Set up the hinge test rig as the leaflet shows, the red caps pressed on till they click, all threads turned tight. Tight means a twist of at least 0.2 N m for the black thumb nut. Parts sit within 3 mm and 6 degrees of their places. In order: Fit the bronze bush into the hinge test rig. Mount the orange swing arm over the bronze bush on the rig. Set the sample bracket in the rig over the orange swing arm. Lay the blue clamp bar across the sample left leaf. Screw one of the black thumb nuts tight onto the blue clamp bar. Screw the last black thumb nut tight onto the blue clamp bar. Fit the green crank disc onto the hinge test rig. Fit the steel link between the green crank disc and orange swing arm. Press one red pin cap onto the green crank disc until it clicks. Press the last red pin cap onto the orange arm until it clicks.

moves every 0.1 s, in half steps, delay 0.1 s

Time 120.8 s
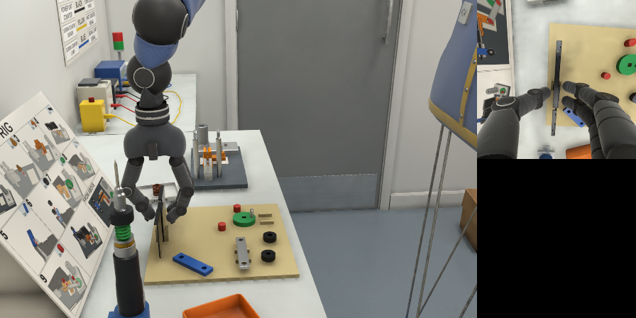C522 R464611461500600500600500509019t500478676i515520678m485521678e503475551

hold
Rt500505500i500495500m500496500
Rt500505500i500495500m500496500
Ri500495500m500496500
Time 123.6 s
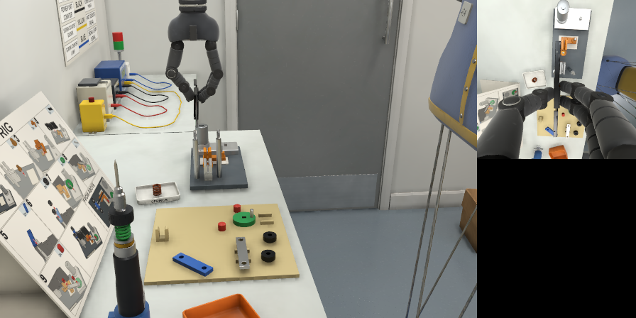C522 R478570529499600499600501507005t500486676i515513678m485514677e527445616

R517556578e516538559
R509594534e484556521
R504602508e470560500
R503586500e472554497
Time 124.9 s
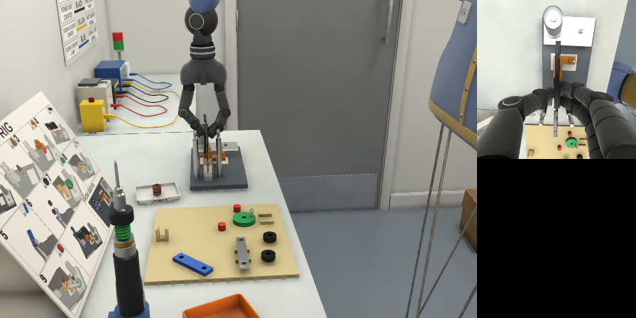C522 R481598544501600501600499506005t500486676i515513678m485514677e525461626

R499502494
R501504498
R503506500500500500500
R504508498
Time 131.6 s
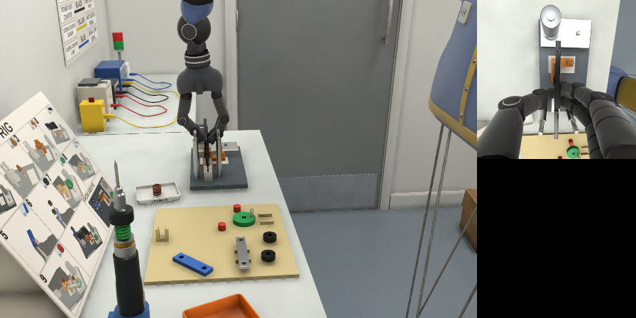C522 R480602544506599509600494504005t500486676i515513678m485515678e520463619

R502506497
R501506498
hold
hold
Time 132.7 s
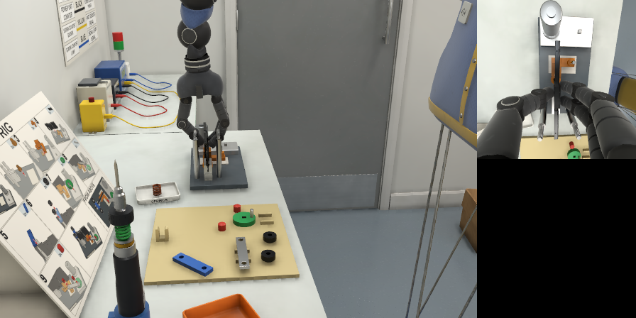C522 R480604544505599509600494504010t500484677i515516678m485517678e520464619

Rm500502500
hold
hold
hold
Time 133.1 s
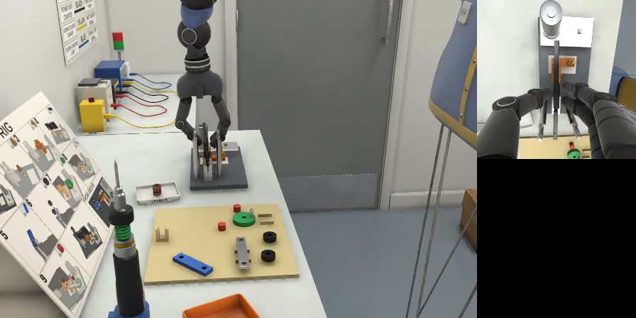C522 R480604544505599509600494504019t500478677i515520678m485521678e520464619

hold
Rt500497501i500503500m500503501
Rt500482505i500518504m500518505
Rt500458507i500543506m500540506
Rt500440501i500554502m500559501
Rt500448495i500548496m500549496
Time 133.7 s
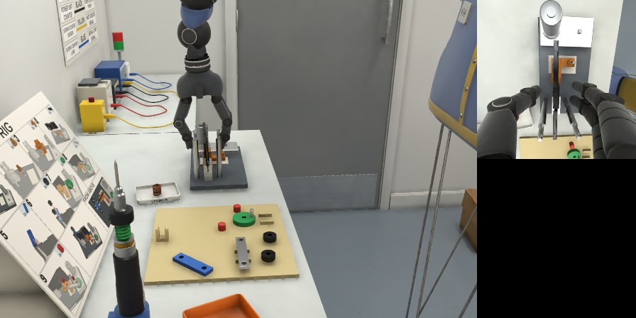C522 R480604543505599509600494504074t500450684i515548685m485546684e520464619

Rt500471494i500533493m500533494
Rt500486495m500516496
Rm500507498
hold
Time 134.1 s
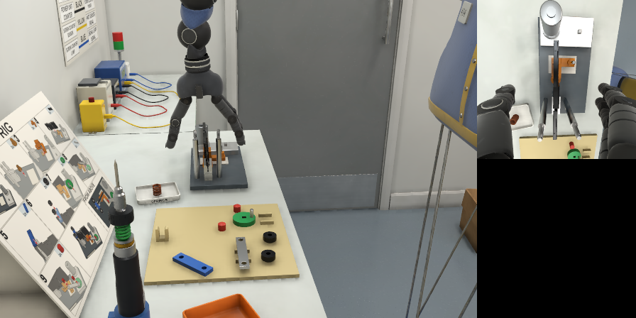C522 R480604543505599509600494504152t500408677i515590678m485590679e520464619

R504498488500498500500t500507500i500493500m500493500
R502500467500494500500t500513500i500488500m500489500
R503504440499490502500i500489500m500489500e476504452
R504506411499484502500t500509499i500489499m500490499e469504432
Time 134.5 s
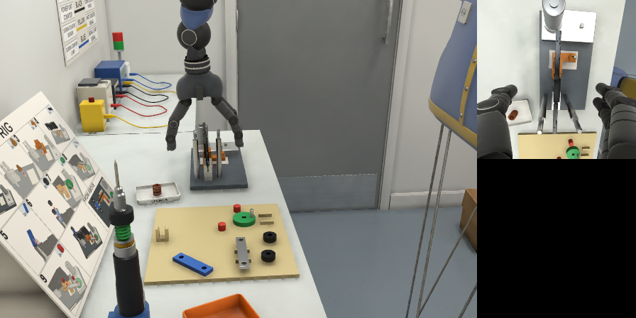C522 R480604539505600508600494508141t500417677i515580679m485581679e519464617

R504508391499478502500t500507499i500489499m500490499e463508415
R503508385498474503500t500507500i500489500m500490500e464514411
R503506382496470502500t500506500i500488500m500489500e468510412
R505508386494468501500t500507500i500487500m500488500e473512412
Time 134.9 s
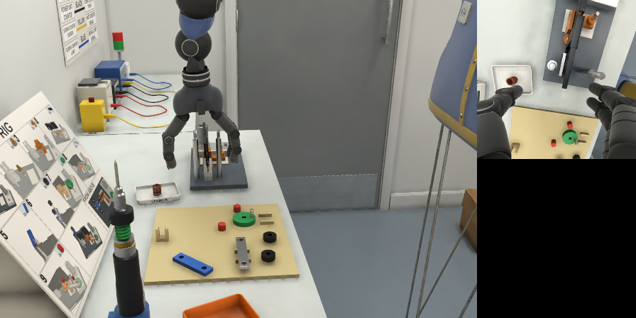C522 R480607515503600508597496525119t500426677i515568678m485569678e511465599

R503508385494468501500t500508500i500488500m500489500e476514412
R504508384494468501500t500508500i500488500m500489500e480514410
R503508385496468502500t500508500i500488498m500488500e484512408
R504508384496468502500t500509500i500488494m500488498e486514408
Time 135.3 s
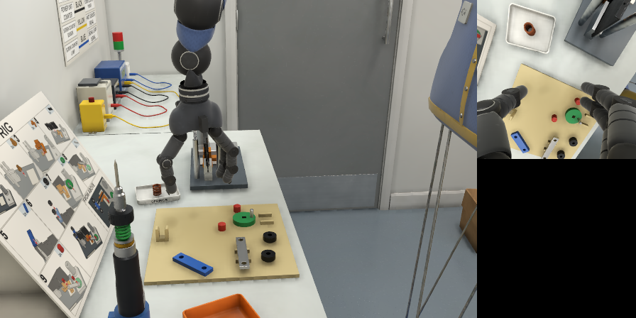C522 R480609487501600505586497551093t500437677i515551678m485553678e505467572

R504508381494468501500t500509500i500488489m500488493e489516407
R503510382494468501500t500510500i500487485m500488487e494518408
R503510385494470501500t500509500i500489488m500488484e497520403
R505510386494474501500t500511494i500490493m500489489e500522406
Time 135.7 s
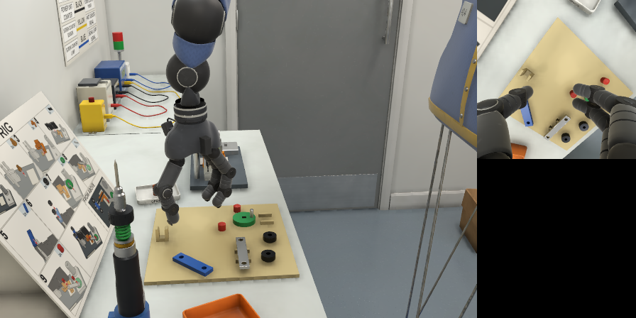C522 R481612464500600503573498568068t500446677i515535664m485539669e504469555

R503512392496478502500t500512488i500491497m500490494
R504516408497484500500t500512484i500494499m500491498
R503520432497490500500t500512487i500495500m500494499
R501524458t500509493m500496500
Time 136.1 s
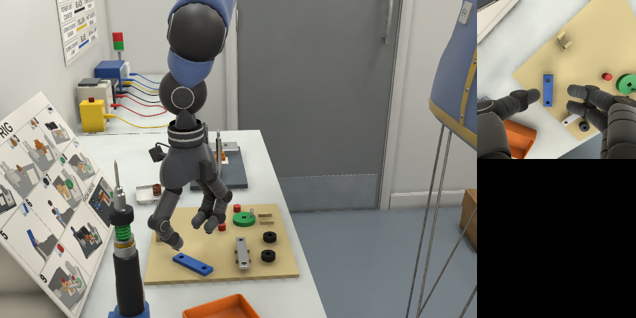C522 R481616441501600501561499579039t500464661i515526660m485526660e505475532

R502520481t500507497
R502508494t500506500
Rt500505500
Rt500504500
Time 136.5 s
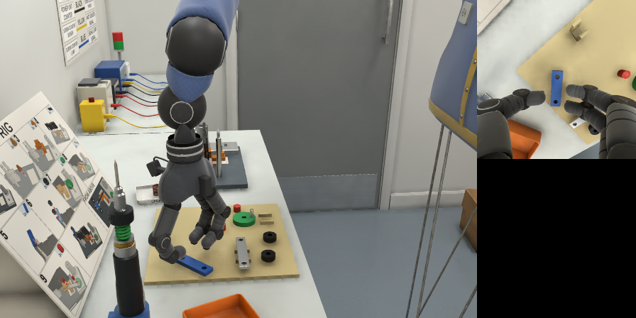C522 R481619438500600500561500579030t500471659i515524660m485524660e505478530

hold
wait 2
R503500500
hold
hold
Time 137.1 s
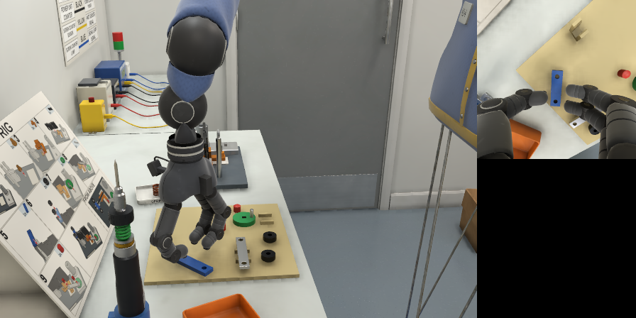C522 R481619438500600500561500579027t500474658i515524660m485524660e505478530

hold
R502516501500498500500
R502532501
R501532498
R501522498
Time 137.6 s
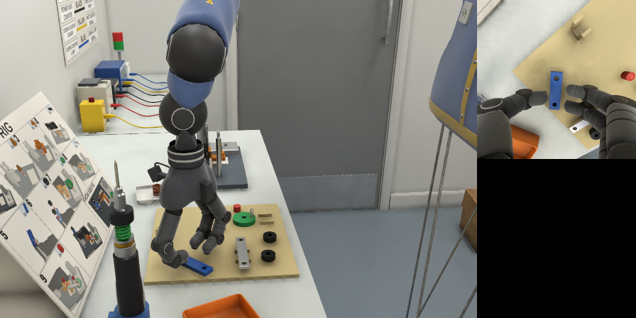C522 R481624438500600500560500580027t500474658i515524660m485524660e504481529

R503510500
hold
hold
Rt500503500i500496500m500496500
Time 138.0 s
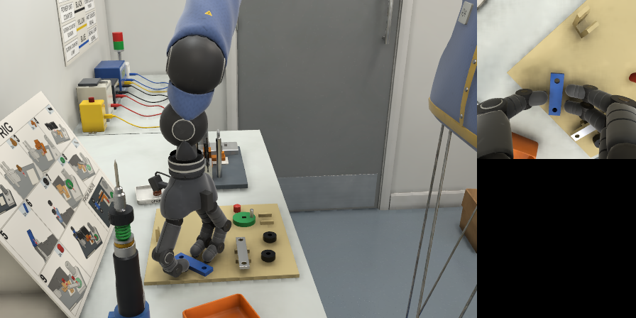C522 R481626438500600500560500580027t500474658i515524660m485524660e504483529

Rt500504500i500495500m500495500
Rt500504500i500495500m500495500
Rt500504500i500495500m500495500
Rt500503500i500495500m500495500
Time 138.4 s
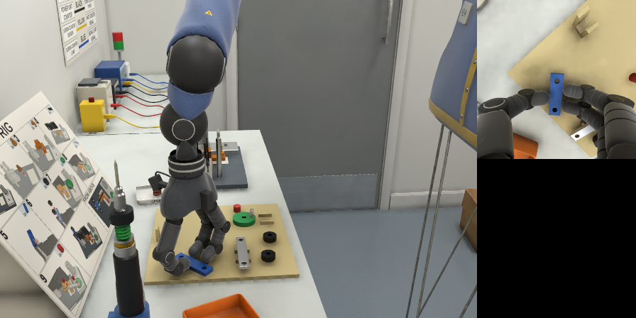C522 R481626438500600500560500580019t500478659i515519660m485519660e504483529

Rt500503500i500495500m500495500
Rt500499500i500499500m500499500
Rt500502498i500498498m500499498
Rm500499498
Rt500504498i500497499m500497499
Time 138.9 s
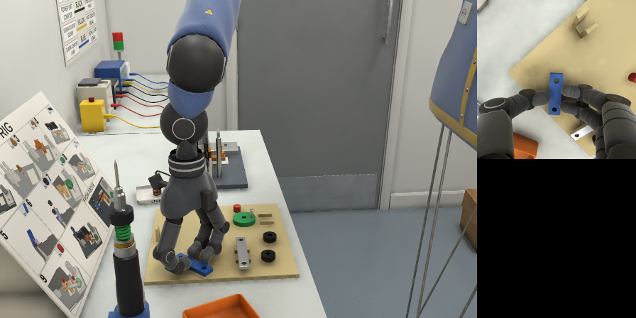C522 R481626438500600500560500580015t500479658i515516660m485516660e504483529

hold
hold
R502480504t500504498
R501458516t500505498i500496499
R501444546500494500500t500506498i500496498m500496498e501450548
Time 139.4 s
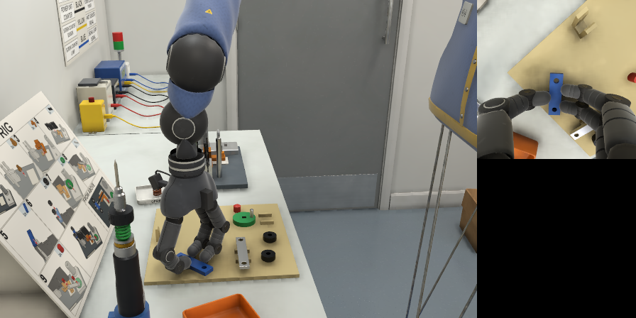C522 R481624439500600500560500580014t500479659i515516660m485516660e504482530

R504444575500486500500e501442568
R502444598500482500500t500507497i500494498m500494498e503442587
R501452606500478500500
R503458607501474498500
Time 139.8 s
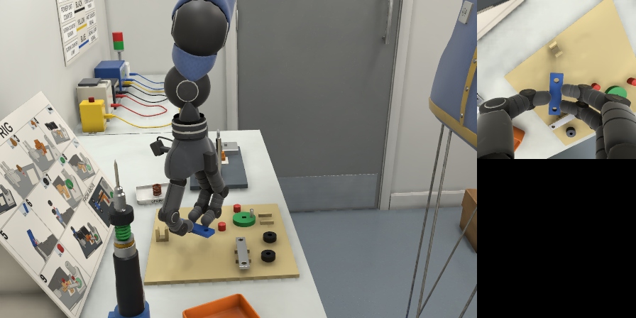C522 R481613454499600500553500585014t500479659i515516661m485516660e505469544

R503460607501470498500
R503460607501470498500e519452589
R503462607501470498500e523452587
R501462606501470498500e525456586
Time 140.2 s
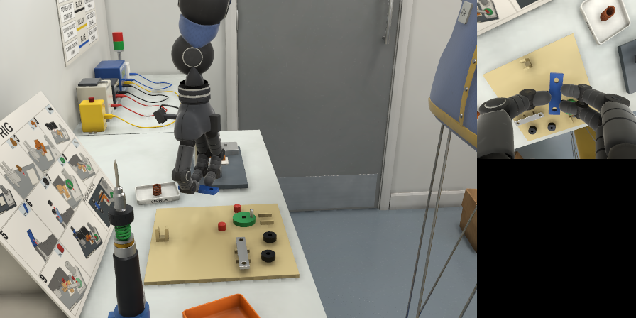C522 R481604478499600500534501594014t500479659i515516661m485516661e508457566

R501462606501470498500e530458587
R501462606500470500500e534460585
R503462607502470501500e536468589
R502464604503474500500e529504609
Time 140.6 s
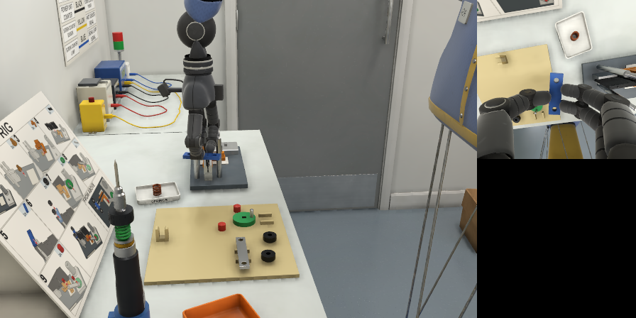C522 R481596502499600499511501599014t500479659i515516661m485516661e515447586

R501468603501478498500e524538625
R501476593501482498500e524540612
R501486573501488498500e519540584
R501500546503494500500e509536552
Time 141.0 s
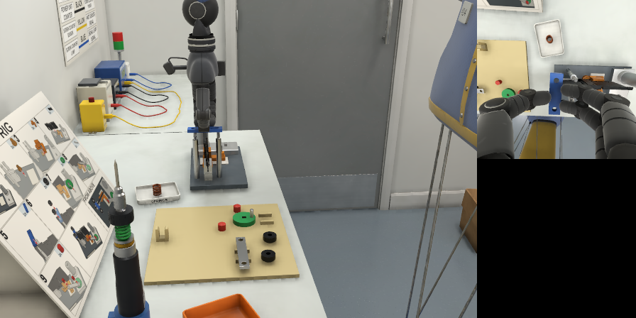C522 R482589527500600499492501600014t500479659i515516661m485516661e523452616

R502510524
R502508507
hold
hold
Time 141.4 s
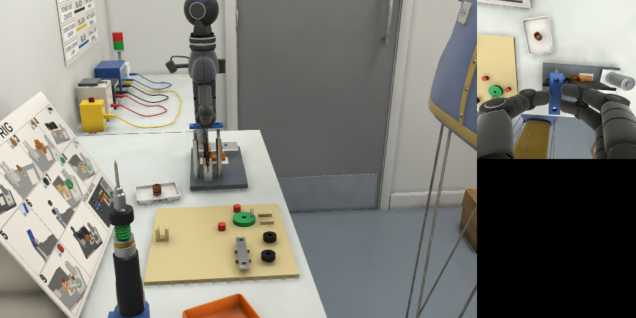C522 R482591532500600500491500600014t500479659i515516661m485516661e524455619

hold
R502498497503500500500
R502500497504500498500
R502500497504502498500
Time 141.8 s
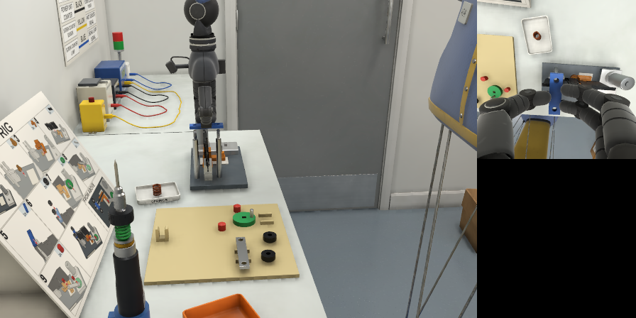C522 R482591532500600501491499600014t500479659i515516661m485516661e523454617

R504500498
R504502498503500500500
R503506500
R501506498
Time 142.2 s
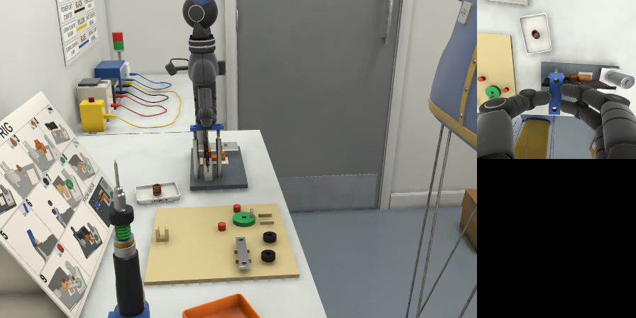C522 R482592532501600503491497600014t500479659i515516661m485516661e522455616

R501508498
R503508500
R503506500
R501506498
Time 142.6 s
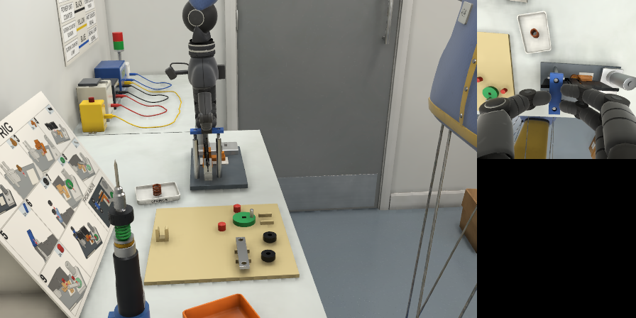C522 R482594532501600503491497600014t500479659i515516661m485516661e521456615

R502508497
R504508498
R503508500
R503508500
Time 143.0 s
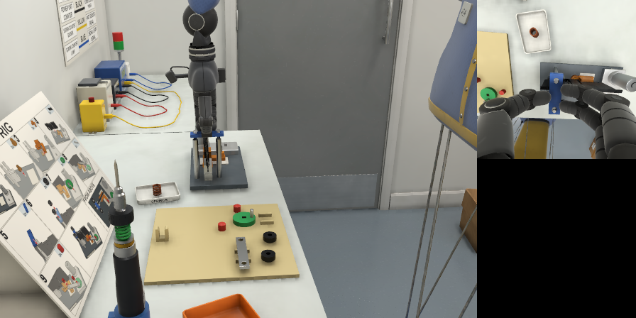C522 R482597532501600503491497600014t500479659i515516661m485516661e521458615

R502506497
R502504497
hold
R503500500
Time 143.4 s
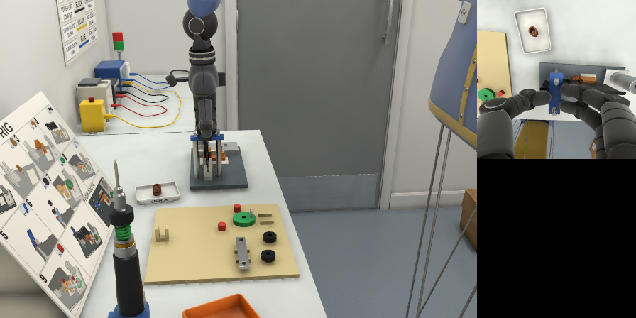C522 R482598532501600503491497600014t500479659i515516661m485516661e520458615

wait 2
R503498500t500504498i500497498m500497498
Rt500499500i500499500m500499500
R501496498t500498500i500502500m500502500
Rt500497500i500503500m500503500
R502494497t500496500i500507500m500507500
R502490497t500499500i500505500
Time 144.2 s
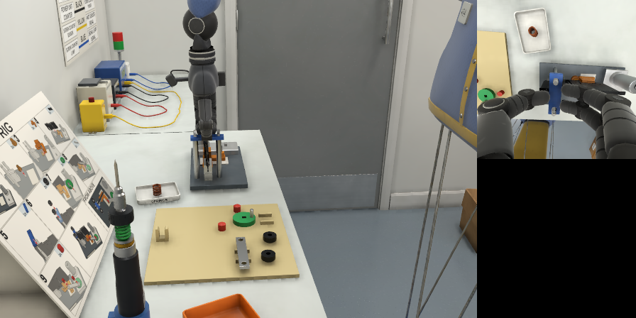C522 R482598532501600503491497600020t500476659i515519661m485519661e520458615

R502474497t500500499m500503499
R506458492t500499499i500503499m500503499
R520450463500498500500e503472482
R535456429500492500500t500499500e492472457
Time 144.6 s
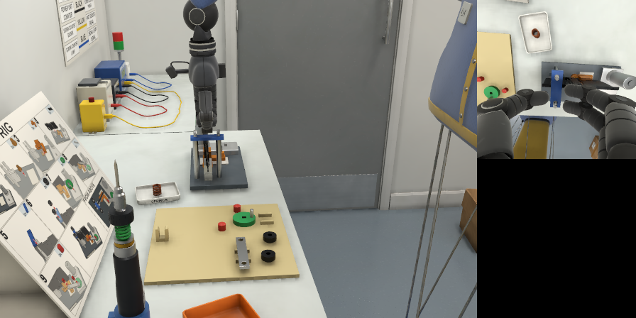C522 R483592531501600503491497600024t500476658i515523660m485523660e522456616

R545484406500482500500e478488436
R550514395498474499500e467506423
R551532398498468499500
R550538403497462500500
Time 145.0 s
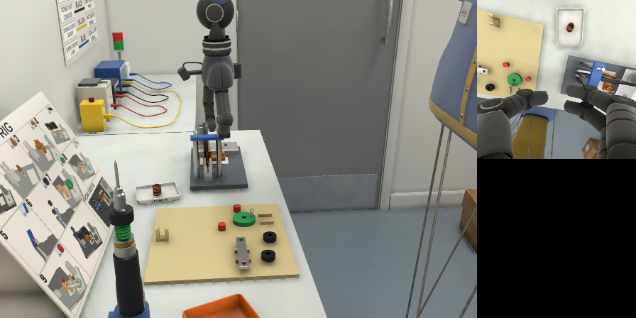C522 R494592507501600503473497596026t500475659i515524660m485524660e515453597

R550540403497460500500
R550540403497460500500e470524410
R548540401497460500500e474524408
R548540401497460500500e476530408
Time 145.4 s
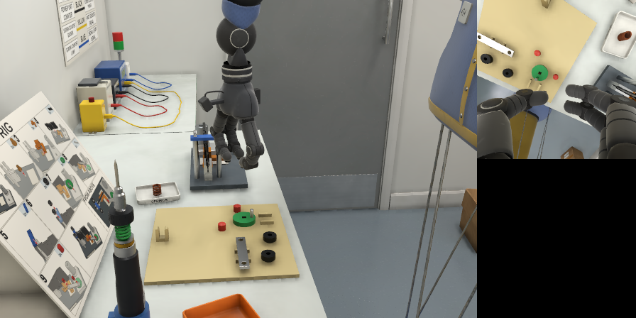C522 R504601486500600502444498583026t500475659i515524660m485524660e509457575

R547544403497462500500e479534407
R548544406497466500500e484536408
R543542419497474500500e488536419
R533538435497482500500
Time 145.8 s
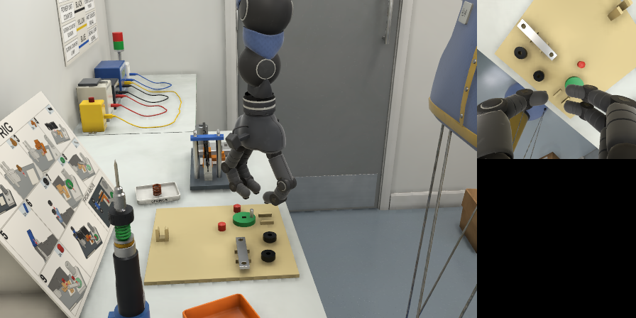C522 R513612466500600501425499566026t500475659i515524660m485524660e506464554

R522534457
R512528477
R507516490
hold
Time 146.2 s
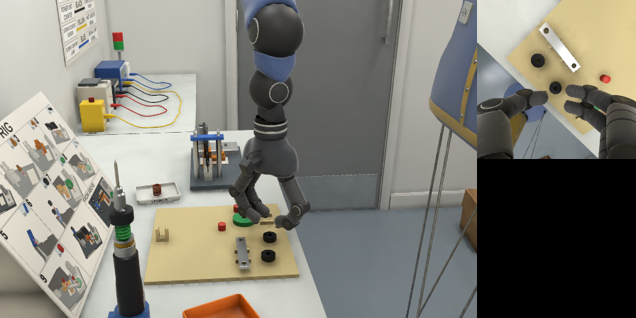C522 R517618459500600500423500563026t500475659i515524660m485524660e504470547

hold
R500514497500498500500
R499532494
R501532496
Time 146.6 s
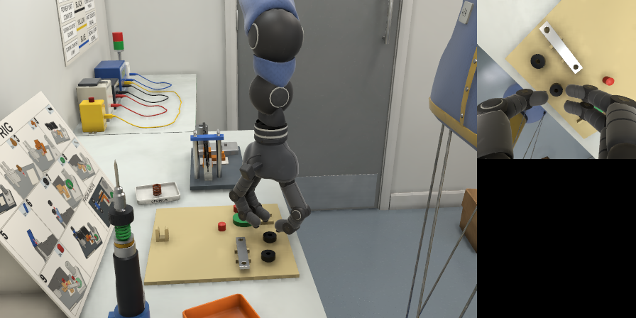C522 R516622459500600500422500563026t500475659i515524660m485524660e504472546

R501524498
hold
R503500500
hold
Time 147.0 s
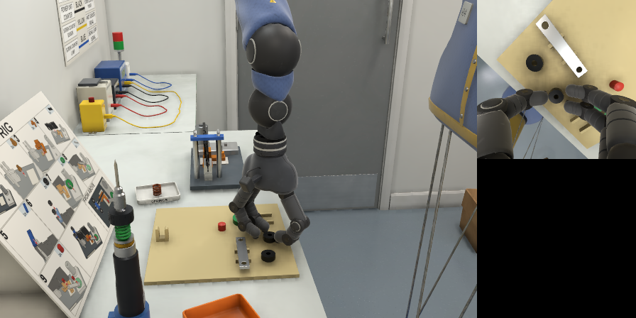C522 R516625459500600500422500563026t500475659i515524660m485524660e503475545

Rt500505500i500496500m500496500
Rt500506500i500495500m500495500
Rm500495500
Rt500503500i500495500m500495500
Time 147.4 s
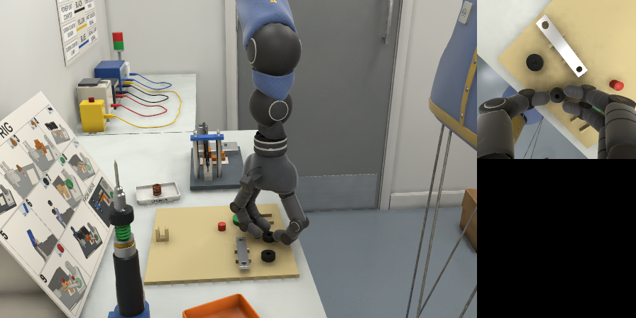C522 R516625459500600500422500563018t500479659i515520660m485520660e503475545

Rt500502500i500495500m500495500
Rt500503500i500495500m500495500
Rt500500499i500499499m500499499
R501500498t500503497i500497498m500497498
Rt500506495i500495496m500495496
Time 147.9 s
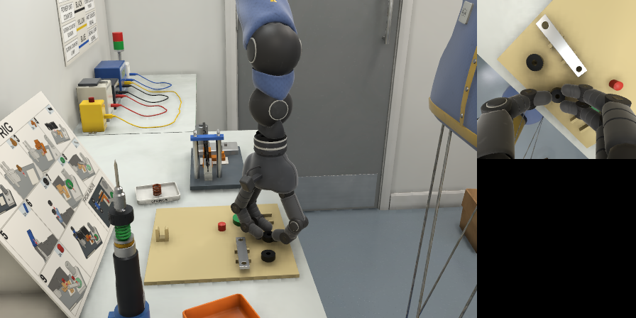C522 R516625459500600500422500563014t500481659i515517661m485517661e503475545

Rt500507496i500494497m500494497
hold
hold
R500478503
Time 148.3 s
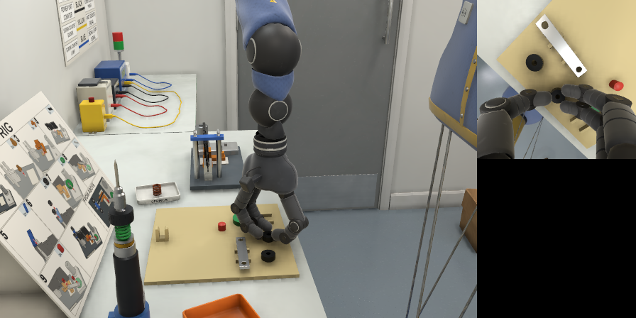C522 R516625459500600500422500563013t500481658i515517660m485517660e503475545

R493456512
R477444538500498500500
R465442564500496500500e510450577
R453442583500496500500e514448595
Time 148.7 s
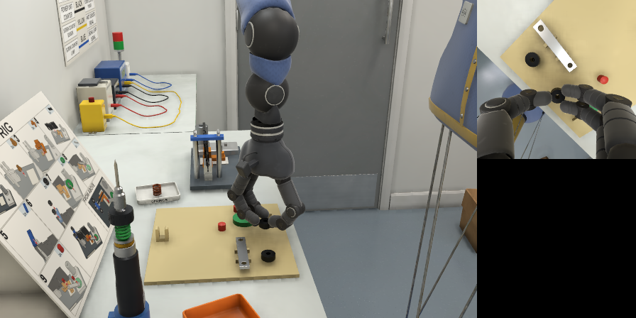C522 R513616465500600500421500562013t500481658i515517660m485517660e505466556

R449448589500494500500t500507497i500493497m500493497e518454596
R448452591501492498500m500492496e521460596
R446454592501492498500e524464592
R446456592500492500500e527466588
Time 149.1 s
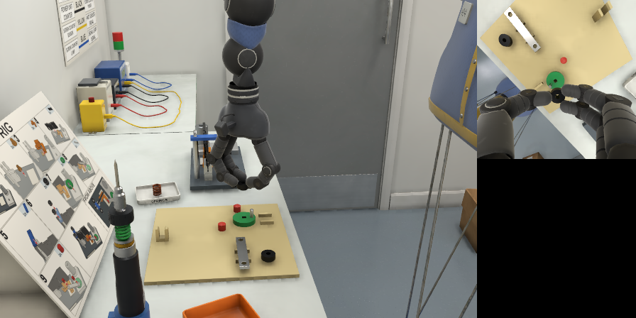C522 R501605485500600499418500558013t500481658i515517660m485517660e510456578

R445454594502492501500
R448456593503492500500
R446456592502492501500
R444458593502494501500
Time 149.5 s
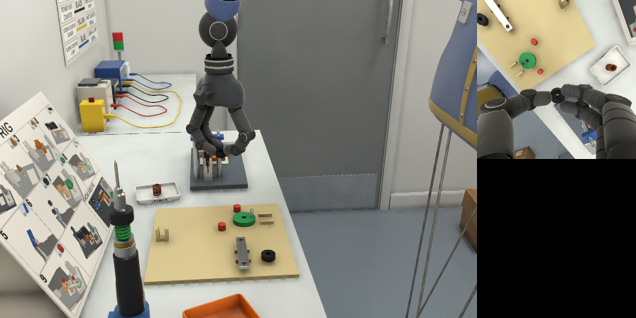C522 R489595507500600499415500553013t500481658i515517660m485517660e517449597

R446462589502494501500
R454470578e527484550
R463480563503498500500e519490534
R477496540503498500500e507502520
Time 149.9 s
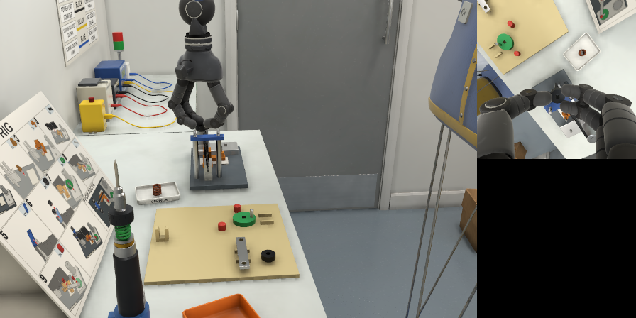C522 R478588526500600499413500549013t500481658i515517660m485517660e524445609

R489510522e499512512
R497510508e496510502
hold
hold
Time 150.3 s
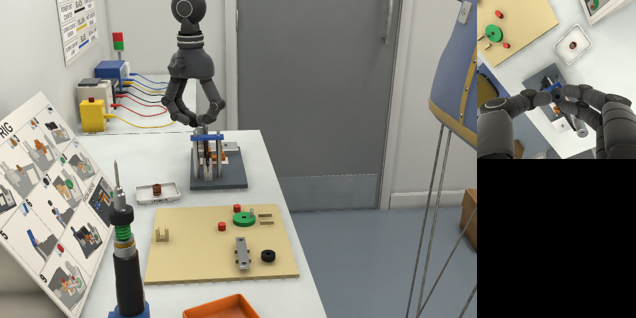C522 R475590531500600500413500549013t500481658i515517660m485517660e524446610

hold
hold
hold
R501498496
hold
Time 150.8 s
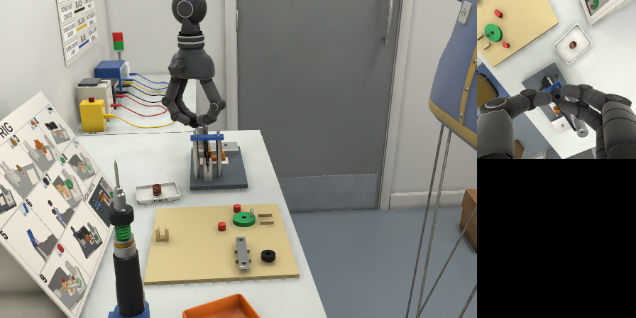C522 R475590531500600500413500549013t500481658i515517660m485517660e524446610

R502496497
hold
hold
hold
R501500498
